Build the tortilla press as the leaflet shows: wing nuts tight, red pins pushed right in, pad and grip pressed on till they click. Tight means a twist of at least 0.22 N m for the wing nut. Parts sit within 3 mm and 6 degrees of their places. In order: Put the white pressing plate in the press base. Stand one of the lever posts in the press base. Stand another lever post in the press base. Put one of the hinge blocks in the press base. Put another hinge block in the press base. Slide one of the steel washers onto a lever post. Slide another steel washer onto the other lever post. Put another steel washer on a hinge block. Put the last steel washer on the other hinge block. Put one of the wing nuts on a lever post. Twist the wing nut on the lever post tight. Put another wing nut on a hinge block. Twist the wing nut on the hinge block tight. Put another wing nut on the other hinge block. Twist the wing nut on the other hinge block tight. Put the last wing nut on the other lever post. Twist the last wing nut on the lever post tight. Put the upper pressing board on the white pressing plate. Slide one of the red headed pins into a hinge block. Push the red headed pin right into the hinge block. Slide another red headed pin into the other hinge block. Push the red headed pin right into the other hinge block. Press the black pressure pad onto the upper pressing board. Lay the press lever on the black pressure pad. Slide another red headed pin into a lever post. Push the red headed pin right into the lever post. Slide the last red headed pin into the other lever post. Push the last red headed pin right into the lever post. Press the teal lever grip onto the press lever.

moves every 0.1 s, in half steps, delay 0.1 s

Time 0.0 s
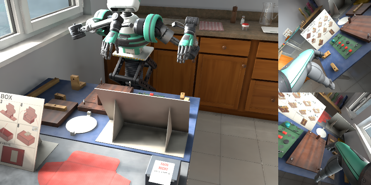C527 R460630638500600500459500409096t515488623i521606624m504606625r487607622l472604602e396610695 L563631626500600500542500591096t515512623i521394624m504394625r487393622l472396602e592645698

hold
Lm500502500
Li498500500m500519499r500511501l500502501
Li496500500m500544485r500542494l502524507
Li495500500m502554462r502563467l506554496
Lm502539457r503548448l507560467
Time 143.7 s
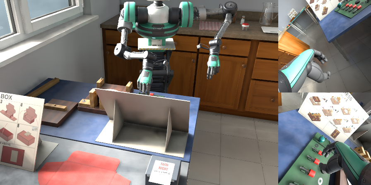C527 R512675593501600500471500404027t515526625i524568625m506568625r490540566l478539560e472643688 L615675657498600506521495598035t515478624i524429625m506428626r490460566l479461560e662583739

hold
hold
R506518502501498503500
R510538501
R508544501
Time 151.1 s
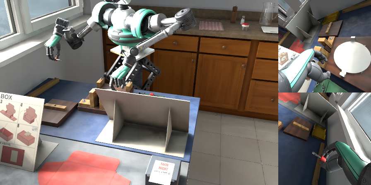C527 R369638646499600500445499416014t515533624i524562625m506562625r490543556l478542551e380639736 L470662589503600506585494553035t515478624i524429625m506428626r490460566l479461560e563572616

L460438493500490500500t500504500i500496500m500497500
L436442488500486500500
L435464486499484502500
L446486485499484502500
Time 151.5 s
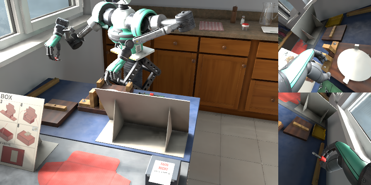C527 R369638646499600499445499416014t515533624i524562625m506562625r490543556l478542551e380639736 L460650587503600505581495559041t515481624i524425625m506425626r490460566l479461560e561585611

L452498486497486501500e456664474
L451498487498486499500e441630480
L435502486498484499500
L409512481497478501500
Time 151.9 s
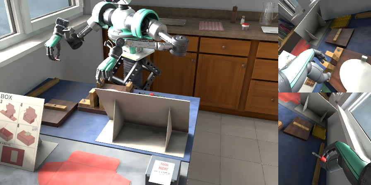C527 R369638646499600500445499416014t515533624i524562625m506562625r490543556l478542551e380639736 L450649583501600505573496568042t515482624i524425625m506425626r490460566l479461560e548615606

L389522478497474501500
L381524478496472501500
L381524476496472501500
L383524476496472501500
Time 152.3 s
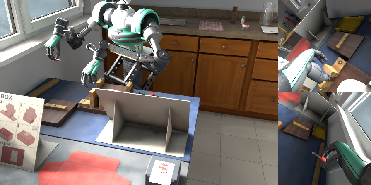C527 R369638646499600500445499416014t515533624i524562625m506562625r490543556l478542551e380639736 L426653578500600504559496581042t515482624i524425625m506425626r490460566l479461560e518630603

L383526476495472502500
L384526475495470502500e374494516
L388532474495472502500
L395544474494474500500
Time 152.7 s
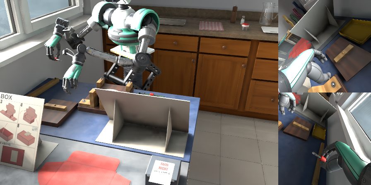C527 R369638646499600500445499416014t515533624i524562625m506562625r490543556l478542551e380639736 L401658573500600503541497591042t515482624i524425625m506425626r490460566l479461560e491630607

L414552481496478501500
L445552487495486502500
L475544491495494502500
L491528495
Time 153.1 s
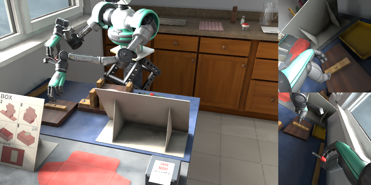C527 R369638646499600500445499416014t515533624i524562625m506562625r490543556l478542551e380639736 L385669570500600502528498596042t515482624i524425625m506425626r490460566l479461560e475627614

L499514496
hold
hold
L500500500
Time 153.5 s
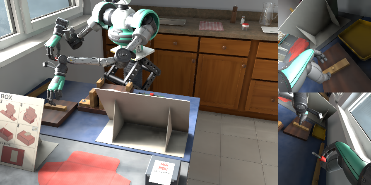C527 R369638646499600500445499416014t515533624i524562625m506562625r490543556l478542551e380639736 L384672569499600501528499596042t515482624i524425625m506425626r490460566l479461560e475628614

hold
hold
L490514511
L480530521502504501500
L483538518
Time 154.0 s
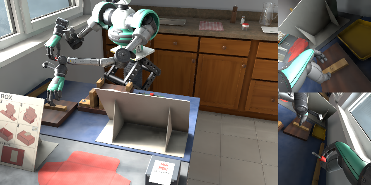C527 R369638646499600500445499416014t515533624i524562625m506562625r490543556l478542551e380639736 L382675572499600501529499596042t515482624i524425625m506425626r490460566l479461560e474628616

L493540508
L499530502
L502518501
hold
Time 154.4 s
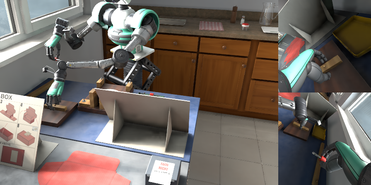C527 R369638646499600500445499416014t515533624i524562625m506562625r490543556l478542551e380639736 L381682573499600502529499596042t515482624i524425625m506425626r490460566l479461560e473630618

hold
hold
Lt500494500i500505500m500506500
hold
Li500505500m500506499
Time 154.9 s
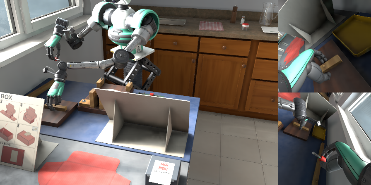C527 R369638646499600500445499416014t515533624i524562625m506562625r490543556l478542551e380639736 L381682573499600502529499596036t515479624i524427625m506428626r490460566l479461560e473630618

Lt500496500i500505500m500506499
Lt500497500i500505500m500505500
Lt500497500i500505500m500499500
Lt500496500m500499500
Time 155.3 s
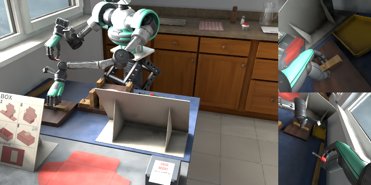C527 R369638646499600500445499416014t515533624i524562625m506562625r490543556l478542551e380639736 L381682572499600502529499596026t515474624i524433626m506433626r490460566l479461560e473630618

Lt500496500i499500500
Lt500501500i499502499
Lt501489497i499509498m500506498r500500499l500500499
L500500500t502476491i498516495m499513495r500500497l501500497
Lt504467486i498519493m499516493
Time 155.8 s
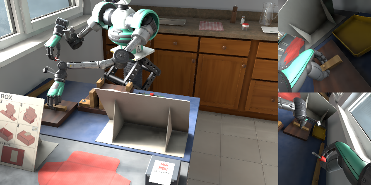C527 R369638646499600500445499416014t515533624i524562625m506562625r490543556l478542551e380639736 L381682572499600502529499596022t515471624i524434626m506434625r491460565l479461559e473630618

Lr500500497l501500497
Li497519494r499500497
Ll500500498
Li497519493r500500497l500500498
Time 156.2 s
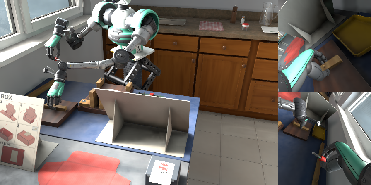C527 R369638646499600500445499416014t515533624i524562625m506562625r490543556l478542551e380639736 L381682572499600502529499596020t515470624i524435626m506435625r490460561l479461556e473630618

hold
L500486500r500499497l500499498
L500462500
L507430505497504501500
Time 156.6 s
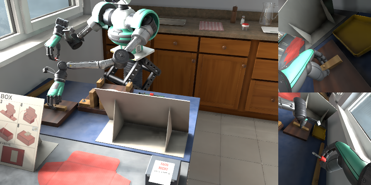C527 R369638646499600500445499416014t515533624i524562625m506562625r490543556l478542551e380639736 L382680572499600502529498596020t515470624i524435626m506435625r490459557l478460553e473630617

L518400515497510501500r500499499l500499498e533486467
L538388526500518500500
L553390537500528500500
L568408547500536500500r499499499l500499500
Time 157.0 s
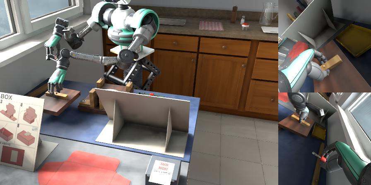C527 R369638646499600500445499416014t515533624i524562625m506562625r490543556l478542551e380639736 L389659577499600501541500591020t515470624i524435626m506435625r490458557l478459551e484629610

L577420552500542500500
L584430557501546498500e593500469
L587436562501548498500e594494473
L588442562501548498500e594492480
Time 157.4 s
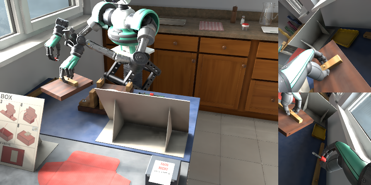C527 R369638646499600500445499416014t515533624i524562625m506562625r490543556l478542551e380639736 L406645589499600500568501573020t515470624i524435626m506435625r489458556l478458551e503629603

L590444563502548501500e592488485
L590452563502548501500e592484490
L588462562501548498500e594480497
L573484553501540498500
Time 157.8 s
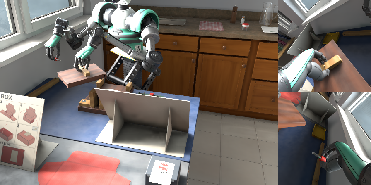C527 R369638646499600500445499416014t515533624i524562625m506562625r490543556l478542551e380639736 L426636602499600500589501545020t515470624i524435626m506435625r489458556l478458551e523626602

L549508536502528501500
L525520519502516501500
L510516508
L502506501
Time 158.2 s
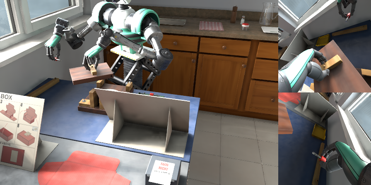C527 R369638646499600500445499416014t515533624i524562625m506562625r490543556l478542551e380639736 L432639607499600501595501532020t515470624i524435626m506435625r489458556l478458551e534625604

hold
L501494503500500500500
L501494503
hold
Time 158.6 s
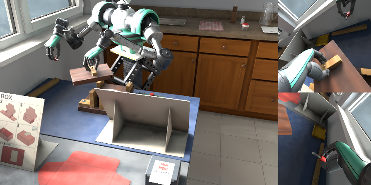C527 R369638646499600500445499416014t515533624i524562625m506562625r490543556l478542551e380639736 L433640607499600501595501532020t515470624i524435626m506435625r489458556l478458551e534625604

hold
B499501502
B496502509
B491505520
